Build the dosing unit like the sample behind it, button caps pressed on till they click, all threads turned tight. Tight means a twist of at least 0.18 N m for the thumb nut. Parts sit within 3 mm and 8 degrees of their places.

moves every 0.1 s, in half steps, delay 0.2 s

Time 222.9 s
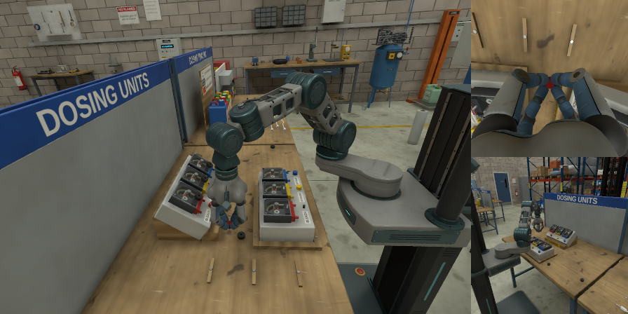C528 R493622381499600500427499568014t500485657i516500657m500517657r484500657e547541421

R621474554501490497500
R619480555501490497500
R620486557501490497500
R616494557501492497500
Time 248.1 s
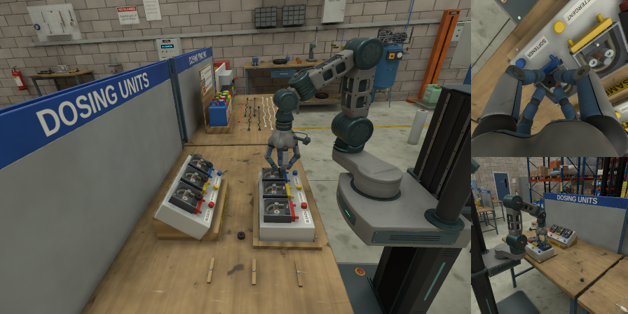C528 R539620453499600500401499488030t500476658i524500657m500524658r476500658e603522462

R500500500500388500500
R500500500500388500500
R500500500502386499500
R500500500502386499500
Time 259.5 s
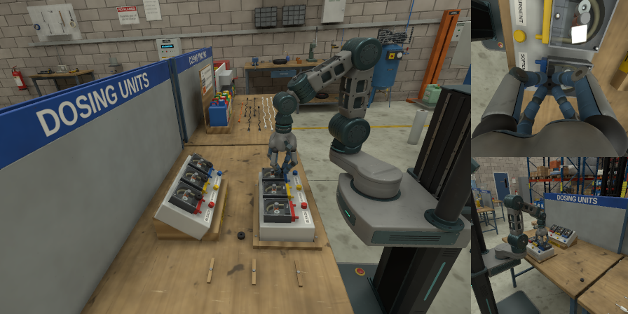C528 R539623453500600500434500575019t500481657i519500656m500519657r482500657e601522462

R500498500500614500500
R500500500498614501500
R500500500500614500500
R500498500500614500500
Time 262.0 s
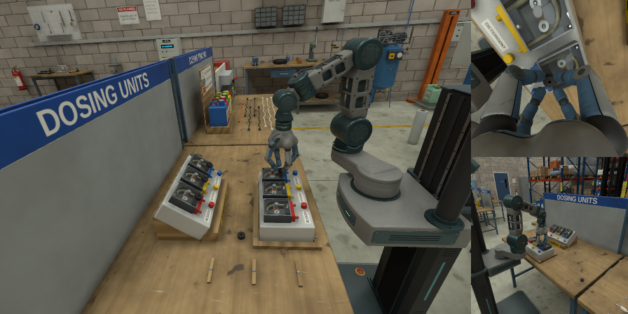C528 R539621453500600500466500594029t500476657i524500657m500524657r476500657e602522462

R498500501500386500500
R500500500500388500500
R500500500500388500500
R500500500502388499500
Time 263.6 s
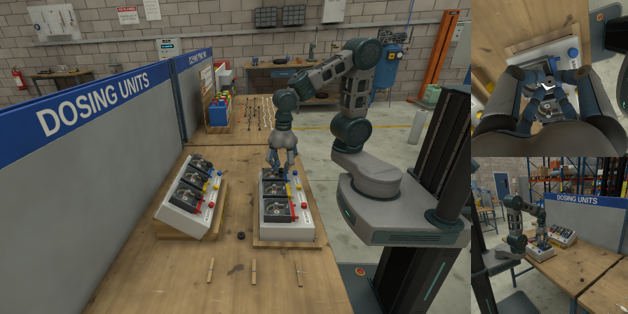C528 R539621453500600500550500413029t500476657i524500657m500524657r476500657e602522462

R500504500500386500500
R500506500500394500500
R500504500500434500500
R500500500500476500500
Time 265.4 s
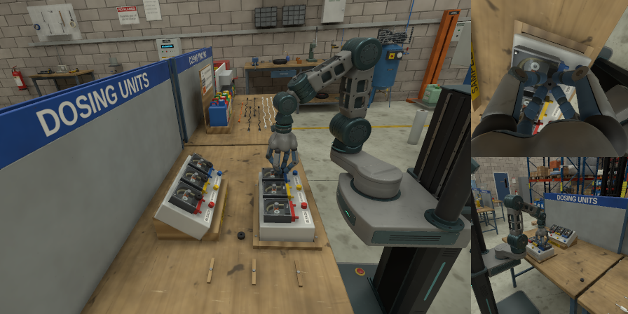C528 R539623453499600500579500439019t500481657i520500656m500519656r482500656e601522462

R500500500499612498500
R502500499499612498500
R502500499500612500500
R502500499500614500500
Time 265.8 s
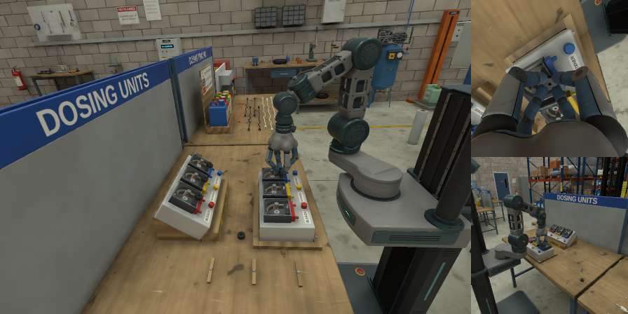C528 R539623453500600500508500400018t500481656i519500656m500518656r482500656e601522461

R502500499500614500500
R501500497500612500500
R501500497500612500500e500500504
R501500497498612501500
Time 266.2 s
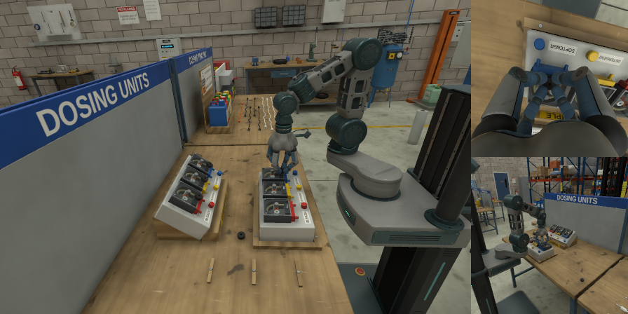C528 R539623453500600500432500427018t500481656i519500656m500518656r482500656e601522461

R501500497498612501500
R499500498497614499500
R499500498498614501500
R499500498500612500500
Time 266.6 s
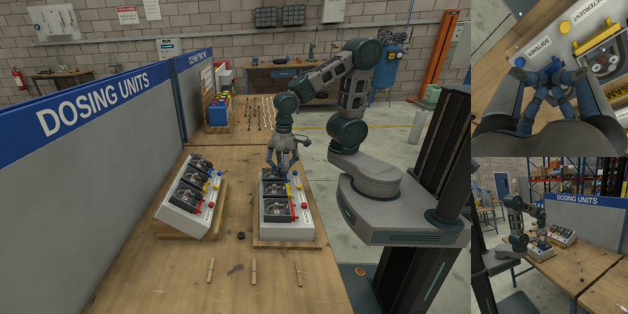C528 R539623453499600500400499500018t500482656i519500656m500518656r482500656e601522461

R499500498500612500500e498498501
R499500498500612500500
R499498498498612501500
R499500498498614501500
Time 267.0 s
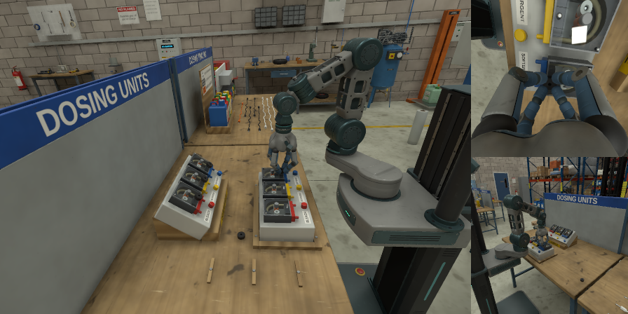C528 R539623453500600500433500574018t500482656i519500656m500518656r482500656e601522460

R499500498500614500500e502500504
R499498498500614500500
R499498498500612500500
R497500499500606500500i476499486m501477487r523499486
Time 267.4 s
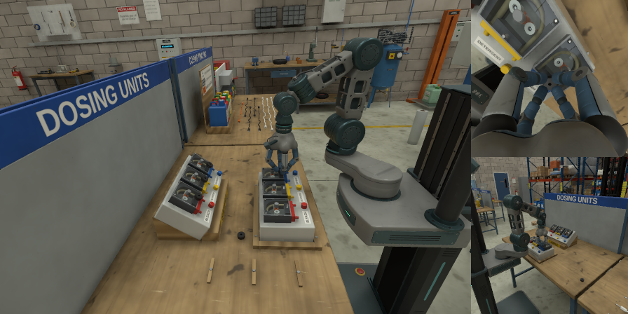C528 R539623453500600500509500600018t500482656i519500656m500518656r482500656e601522460

R497500499501568502500i476499486m501477487r523499486
R500498500501526502500t500516492i476499486m501476487r523499486
Ri476499486m501476487r523499486
R498500501500502500500i476499486m501476487r523499486
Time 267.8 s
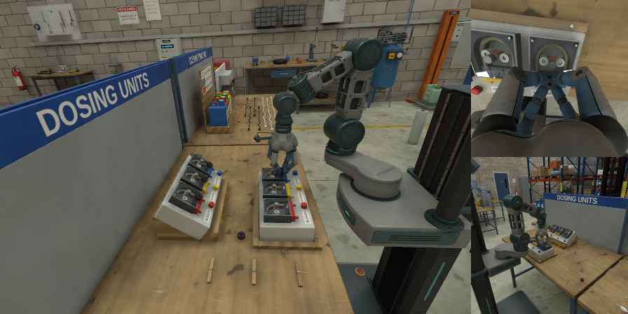C528 R539623453500600500570500571018t500482656i519500656m500519656r482500656e601522460

Rt500512494i482499490m501482490r517499490
R500498500t500504498i494500497m500494497r506500497
R500498500500504500500t500499500i501500500m500501500r499500500
Rt500497500i503500500m500503500r497500500
hold
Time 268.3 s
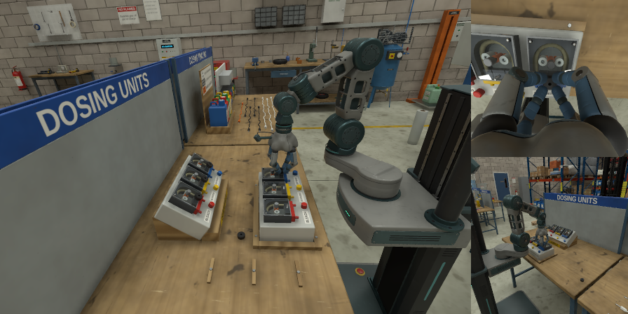C528 R539623453500600500572500570019t500481656i520500656m500519657r481500656e602522460

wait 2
Rt500498500m500502500r498500500
Rt500498501i501500501r497500501
Rt500498501i502500501
R500502500t500498501
Rm500501500
hold
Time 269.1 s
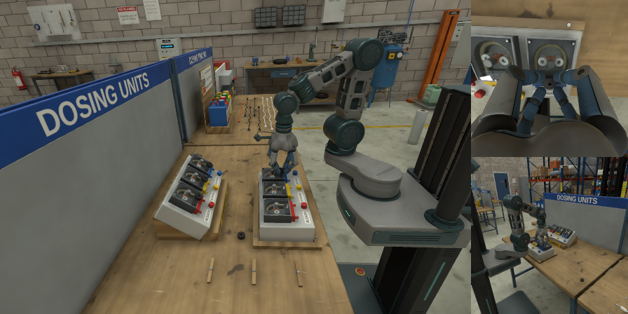C528 R539623453500600500573500569028t500477657i523500657m500523657r477500657e602522460

Rr499500500
hold
R501490502t500488500i513500500m500512500r487500500
R501474502
R501462506500498500500
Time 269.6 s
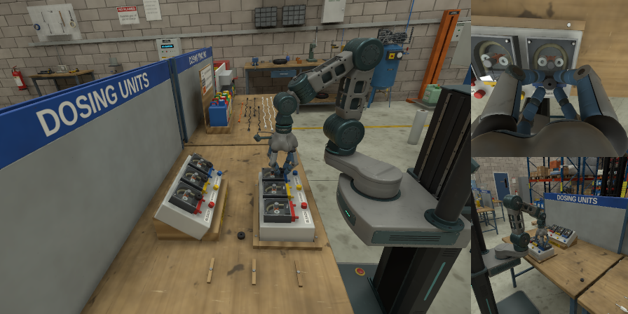C528 R539623453500600500573500569030t500475657i524500657m500524657r476500657e602522460

R500460518500494500500
R503470544500486500500e516498510
R504486572500476500500
R507502600500468500500
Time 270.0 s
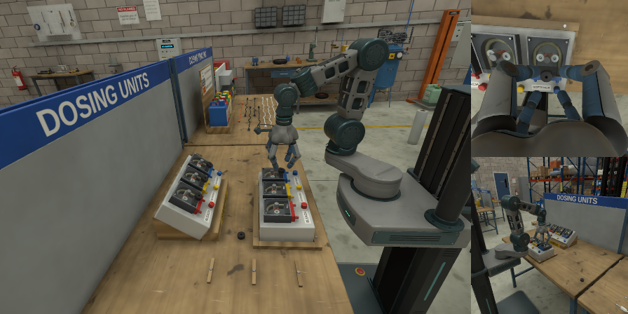C528 R539615455499600500570500571053t500464657i536500657m500536657r464500657e606522460

R506514619500462500500
R507522630500458500500
R509526633500456500500
R508530631502456499500
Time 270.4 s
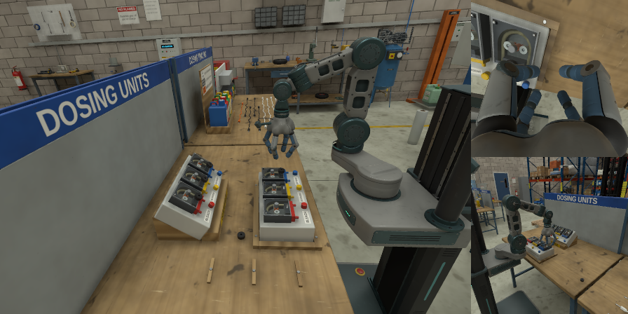C528 R541616477500600499551501586054t500464657i537500657m500536657r463500657e606522462

R510534630503456501500
R508536631503456501500
R508536631503456501500e469530570
R507538630503458501500
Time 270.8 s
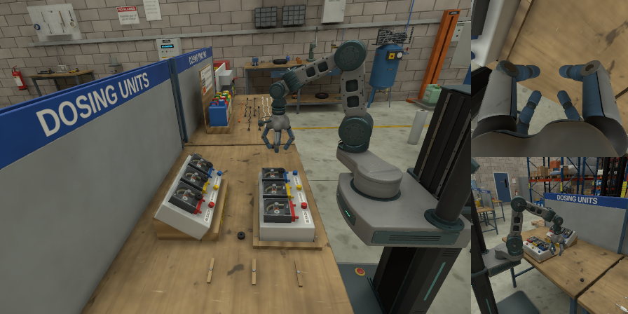C528 R543623505500600499521501598054t500464657i537500657m500536657r463500657e598523471

R509538629501458502500
R506538628501458502500
R505540626503456501500
R506540619503460501500
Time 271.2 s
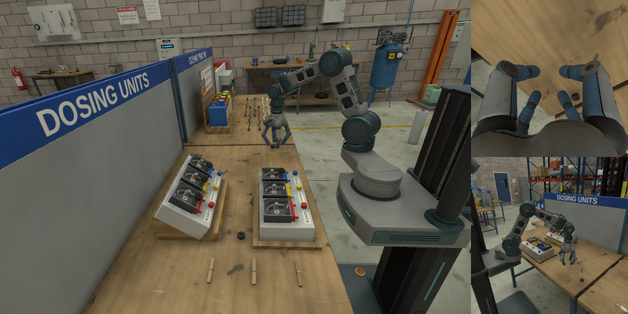C528 R545631533500600499490501599054t500464657i537500657m500536657r463500657e591531487

R504536606503464501500
R501532583503472501500
R500526556503480501500
R499518532503488501500
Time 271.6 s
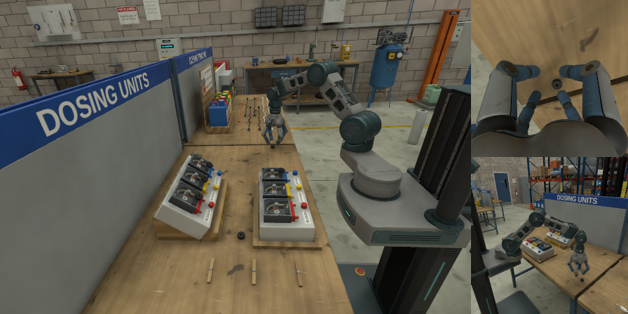C528 R547639557500600499463501593054t500464657i537500657m500536657r463500657e586543503

R496508514
hold
hold
hold
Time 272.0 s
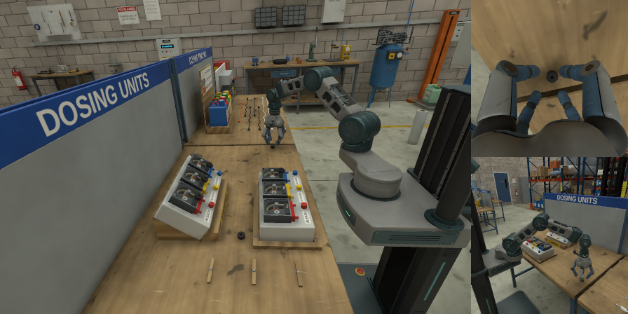C528 R547642564500600499456500590054t500464657i537500657m500536657r463500657e584549509

hold
R496512502t500505500i496500500m500496500r504500500
R493526504
R493534504t500505500i496500500r504500500
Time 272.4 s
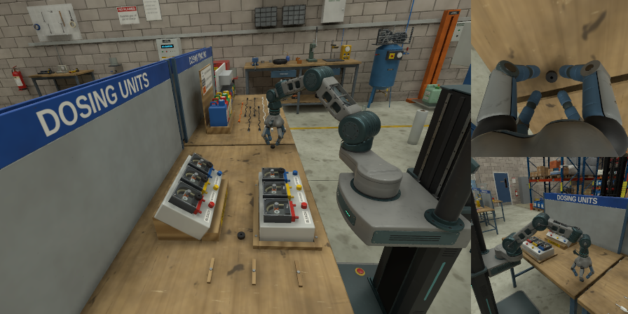C528 R547642564500600500456500590054t500464657i537500657m500536657r463500657e584549508

R498532501t500505500i496500500m500496500r504500500
R500520500t500505500i496500500m500496500r504500500
R500512500t500505500i496500500r504500500
Rt500505500i496500500m500496500r504500500
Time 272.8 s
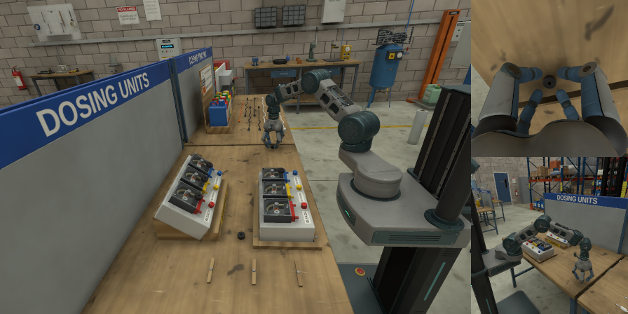C528 R546649564500600500456500590042t500471657i532500657m500531657r468500657e582552510

Rt500505500i496500500m500496500r504500500
Rt500505500i496500500r504500500
Rt500505500i496500500m500496500r504500500
Rt500505500i496500500m500496500r504500500
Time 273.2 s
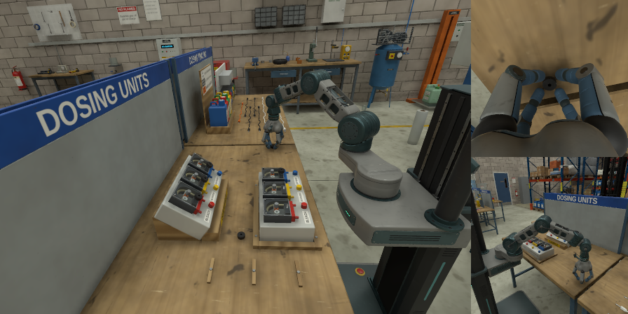C528 R546650564500600500456500590031t500477657i527500657m500527657r473500657e582553511

Rt500505500i496500500r504500500
Rt500505500i499500500m500496500r504500500
Rt500500499i502500500m500501500r504500500
Rt500499499r504500500
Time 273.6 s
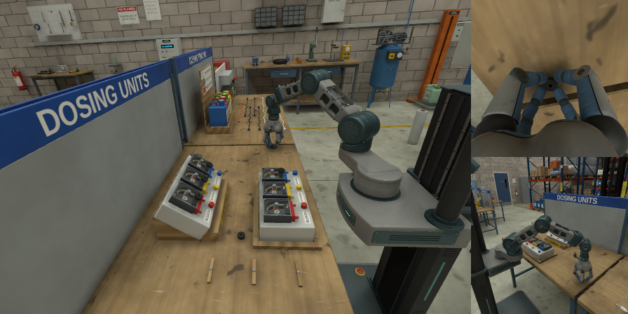C528 R546650564500600500456500590023t500482658i523500657m500524657r477500657e582553511

R500500500501500497500r502500500
Rt500507498i492500497m500491497r506500497
Rt500512495i483500493m500483493r513500493
R500500500500498500500t500515493i478500490m500478489r519500489
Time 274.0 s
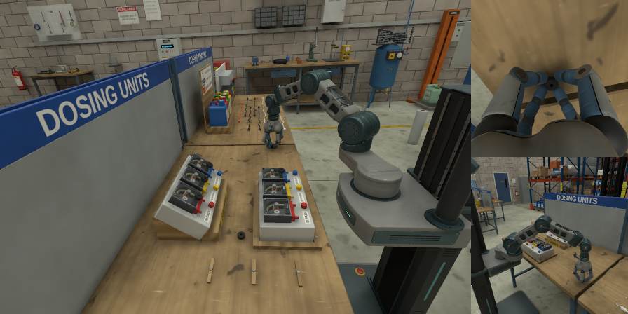C528 R546650564501600500456500590024t500482657i525500657m500525657r481500657e582553510

Rt500512494i484500493m500482491r514500492
Rt500509496i489500495m500486494r511500495
hold
Ri488500495r510500495
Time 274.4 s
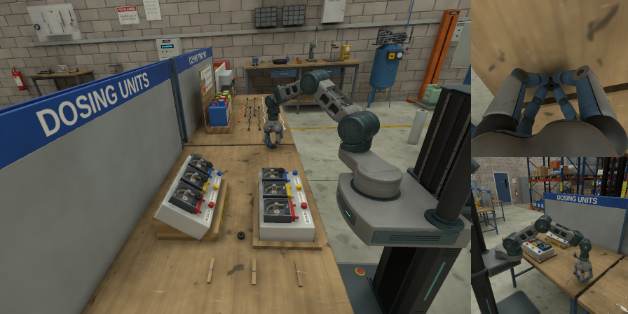C528 R546650564501600500456500590019t500485657i521500656m500522657r483500656e581553510

R500498500m500485493
R499486498e510500497
R499474494500496500500e511490492
R500472479500482500500
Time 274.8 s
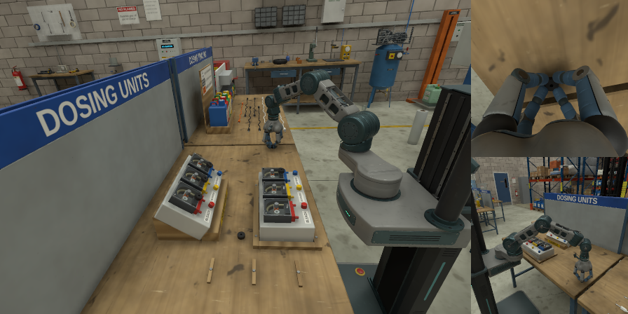C528 R546649564501600500456500590019t500484657i521500657m500522657r483500656e581553510

R497476461500466500500
R496474437498448501500
R497468418498432501500t500511495i486500493m499483492r512500494
R494464403500420500500t500512494i484500492m499481491r514500493
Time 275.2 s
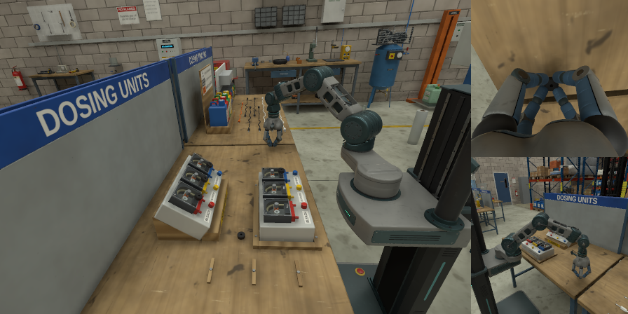C528 R545644558501600501441500580019t500484657i521500657m500522657r483500656e584549507

R493464393499412498500t500514493i482500490m499479489r516500491
R492462389497408499500m499479489
R493462388497408499500m499479489
R494462390497408499500m499479489e534468439
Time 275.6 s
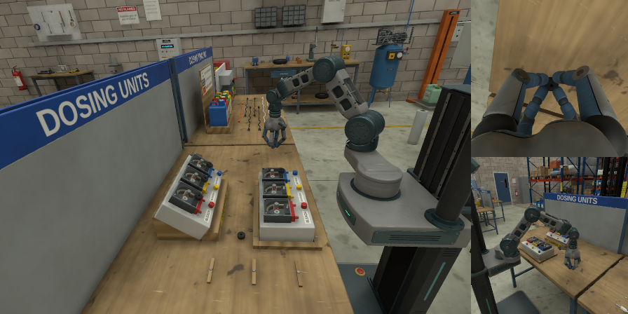C528 R544636537500600501405500532018t500485657i521500656m500522657r483500656e589537495

R494464390499408498500e534476444
R494464390499408498500
R492464389497408499500
R492466389497408499500m499479489
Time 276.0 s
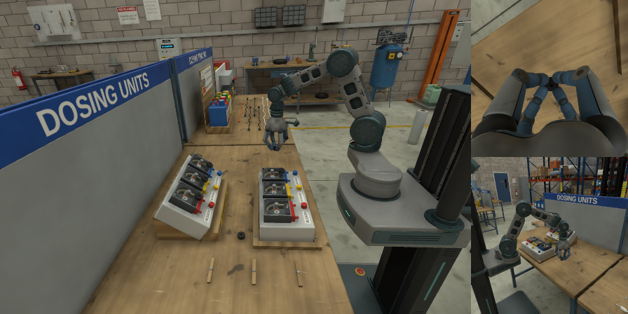C528 R543628514500600501406500466018t500485657i521500656m500522657r483500656e596530481

R492468389497408499500m499479489
R492468391497408499500m499479489
R492468391498408501500m498479489
R492470391500408500500m498479489
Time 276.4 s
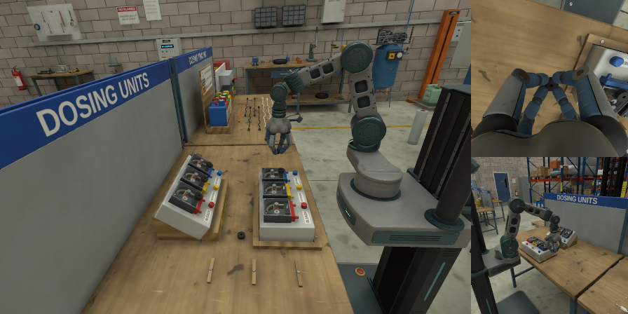C528 R541621490500600500449500414018t500485657i521500656m500522657r483500656e602525471

R492472391500408500500m498479489r515501492
R492474389499408498500m498479489
R492476391497408499500m498479489r515501492
R494480390497410499500i483501491m498479489r515501492
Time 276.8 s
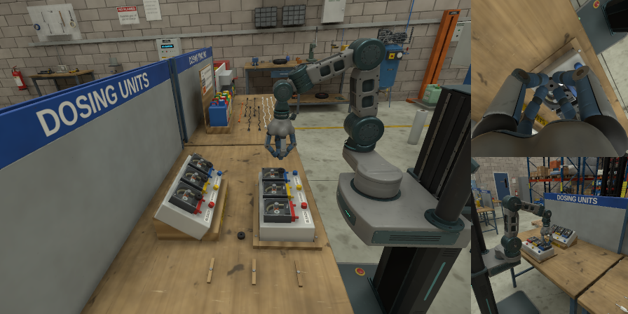C528 R540615467499600500515500401018t500485657i521500656m500522657r483500656e607523465

R492486391498410501500i483501491m498479489r515501492
R493492393500410500500i483501491m498479489r515501492
R494500399500416500500i483501491m498479489r515501492
R494516415498430501500t499514492i483501491m498479489r515501492
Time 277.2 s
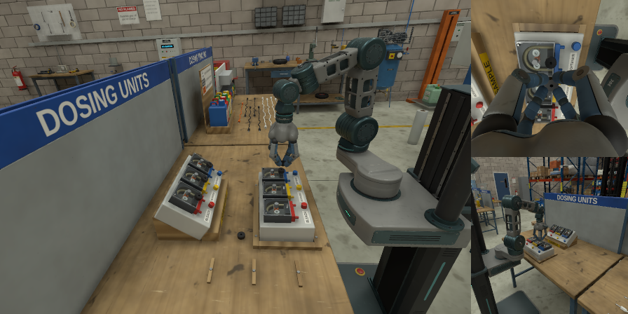C528 R538611444500600500573500432018t500485657i521500656m500522657r483500656e605522462

R495530435498446501500i483501491m498479489r515501492
R498538462498468501500i483501491m498479489r515501492
R499538485500486500500i483501491m498479489r515501492
R499522498i483501491m497479489r515501492
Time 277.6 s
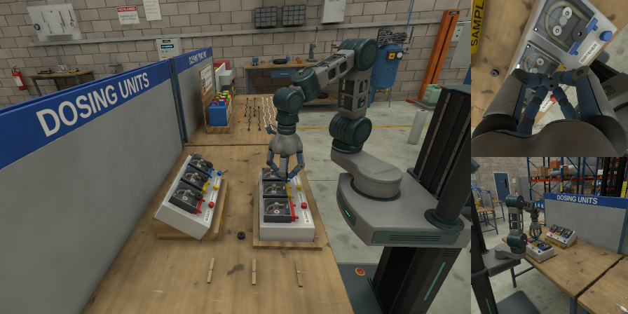C528 R537615427500600500596500473018t500485656i521500656m500522657r483500656e597522459

R500508500t499512494i486501493m497482491r512501494
Rt499509495i489501495m497485493r509501496
R500500500498500501500i489501495m497484493r509501496
Rt499510495i489501495m497484493r509501496
